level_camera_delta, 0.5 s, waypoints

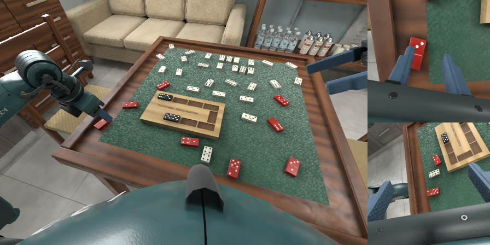R 260 180 263, -84 52 13, 33 29 90, 110. L -258 388 353, 17 95 27, 85 -1 -52, 42. Base. Head 5 50. Camera 443, 0 77 64, 100 0 0

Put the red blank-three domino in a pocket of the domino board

L481513507501503500500 B500500500 E499499
